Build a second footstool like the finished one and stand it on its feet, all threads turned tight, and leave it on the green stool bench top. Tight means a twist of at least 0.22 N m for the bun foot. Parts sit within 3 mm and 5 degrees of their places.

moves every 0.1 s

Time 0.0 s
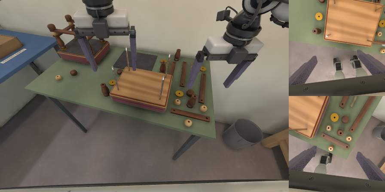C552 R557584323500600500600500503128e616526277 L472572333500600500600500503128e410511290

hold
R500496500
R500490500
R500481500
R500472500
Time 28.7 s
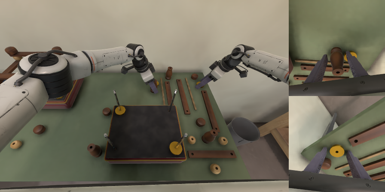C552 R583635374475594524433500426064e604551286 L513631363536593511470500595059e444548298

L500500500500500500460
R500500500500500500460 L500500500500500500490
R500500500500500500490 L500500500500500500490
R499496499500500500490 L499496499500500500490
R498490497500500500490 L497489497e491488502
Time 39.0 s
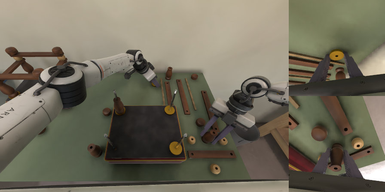C552 R566631290475593472574500433040e629540257 L516635376542587527446500584044e451555296

R498490499500500500490 L498489496500501500490
R494478498500499500500 L494478489500504501500
R489465497500498500500 L489466479500508501500
R482455495500496500500 L483459467500511502500e448462504
R475448492500495500500 L477458456499514502500e446459499
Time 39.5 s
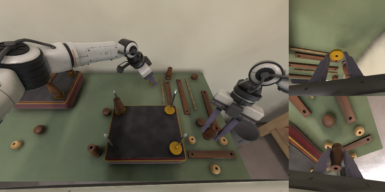C552 R561617289475593472576500435040e630537256 L511621367543587523455498589044e432542299

R470445490500494500500 L474459449498517503500
R468446490499493500500e490481520 L473459447497518502500
R468447490499493500500e485478524 L474460446498519502500
R468446490499493500500e483475524 L474460447498519501500
R470449490499494501500 L473460446498519501500
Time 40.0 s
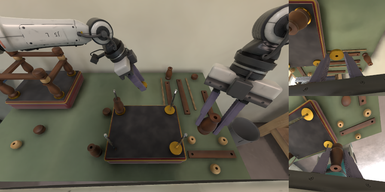C552 R543584283480593469584500446040e623526267 L495597336545589506489499599044e406526291

R473455492499495501500 L473459447498518500500
R479466494499496501500 L473462446498519500500
R486477496 L473464445499520500500
R492488498500499500500 L471469442499520499500
R497495499500499500500 L470476439498521498500e467498469
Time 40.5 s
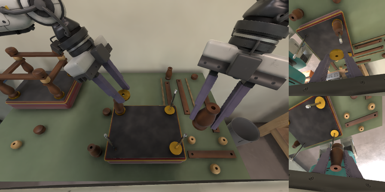C552 R534570280482593468587500451040e616518274 L480579306544589490524499597044e386520277

L470483441498520497500e471501469
L473488447498518497500
L479491459498515498500
L486494473498511498500
L492497485499506499500
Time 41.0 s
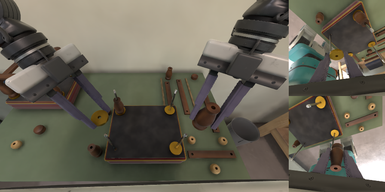C552 R534570280481593467587500451040e616518274 L469574284544587476549499587044e374523264

hold
hold
hold
hold
R496502498 L502501497500500499500
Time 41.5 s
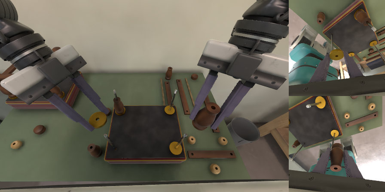C552 R534570280481593467587500451040e616518274 L468574283544587476549500587044e374523263

R492504495500500501500 L504503493500500498500
R487506492500500502500 L507506487501500496500
R483508490501500503500 L509507484502500495500
R485507491501500503500 L507506486501500496500
R490505494e498499502 L505505491501500497500
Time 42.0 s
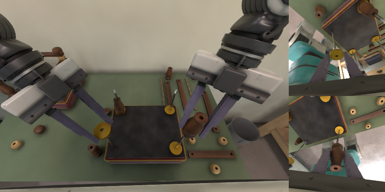C552 R528573276478592468587504451040e614519277 L472577277549584477549495587044e371526260

R495506497500500501500e500498500 L503507496
R499509499 L500509498
R501511500 L499511499
R501512499 L499512500
R501512499 L499513500499500501500
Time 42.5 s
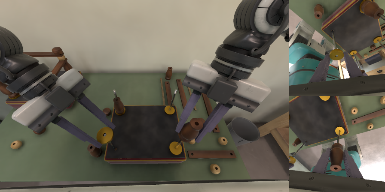C552 R526579275478592468587504451040e614520277 L472582275550584478549493587044e370528259

R501514500 L499515500499500502500e501500503
R500522500499500498500 L500525500498501505500
R499533501499500496500 L500536500498501507500
R500544501499500496500 L500546500498500505500
R500549500e494518508 L500550500
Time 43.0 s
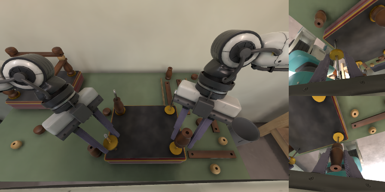C552 R526597275481592467587500451040e612526280 L472601275544586474550500587044e374532264

R500544500e496515505 L500546500
R500535500 L500537500
R500523500 L500524500e503505504
R500512500 L499513500e503500503
R500505500 L499505501e501500501
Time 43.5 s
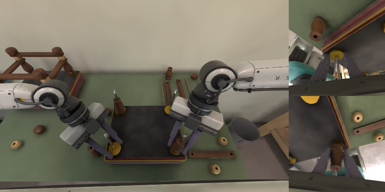C552 R526611275481593467587500451040e611532282 L472616275544586475550500587044e375537267

Le501503500
hold
L500500500
R500500500500500500520 L500500500500500500515
hold
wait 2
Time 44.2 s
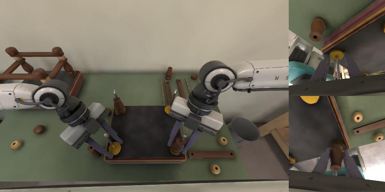C552 R526611275481592467587500451045e611533282 L472616275544586475550500587048e375538267

hold
hold
R500499501
R500493501 L500494500
R500483501 L499485500
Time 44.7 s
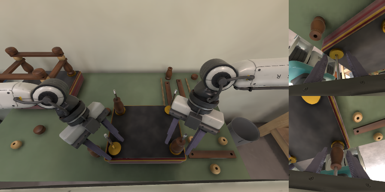C552 R526608276481593467587500451060e611532282 L472614275544586475550500587059e375538267

R500467502500501499500 L498471500
R501453504500503499500 L497458500501501501500
R501445511501506498500 L495448500501502501500
R502445521501510497500e499472495 L492445500501502501500e497476491
R503455537502518495500e496474497 L487454500501504502500
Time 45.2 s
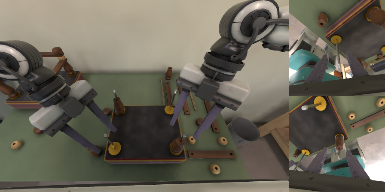C552 R527582283481594472580498440060e612521280 L469590276542588476552499585059e372529262

R504469551503526494500e493481500 L483468500501506503500
R505482562503531493500e492487503 L478490501502507503500
R506492568504534494500e489490506 L474511501502507504500
R505499570505536495500e488493508 L473532501502507504500
R506506571505537496500e486496510 L475547501502507504500
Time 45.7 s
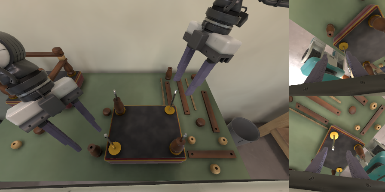C552 R530576318479597490529497404060e607514282 L456593276533591475563499578059e369528257

R506515570505536498500e486502512 L480550500502506503500
R506522568505535499500e485505513 L485544501502504502500
R506528565505534500500e484509514 L491532501501503502500
R506532564505533502500e483513515 L495520501
R506533564505532504500e482517516 L498509500
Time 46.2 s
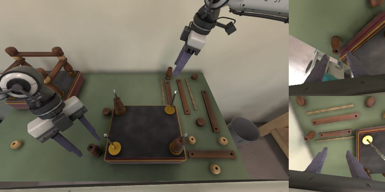C552 R533587350479597508471502404060e597517289 L450611276528592474567500574059e368534256

R506533564505532504500e478517516
R505533563505532505500
R505534561505531506500
R505533551504526506500
R504531540504520505500
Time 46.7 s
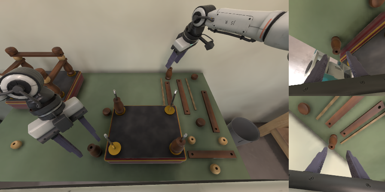C552 R536606384480594527422501438060e582529298 L450612276528593474567500574059e368535255

R502525527503513504500
R500518515502507502500
R500509507502503501500
hold
hold
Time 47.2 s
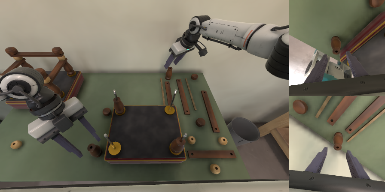C552 R536612390479593531416500446060e577536300 L450612276528592474567500574059e368535255

hold
R500506500 L500505500
R500512500 L500512500
R499522500 L500521500
R499529500 L500528501501500500500
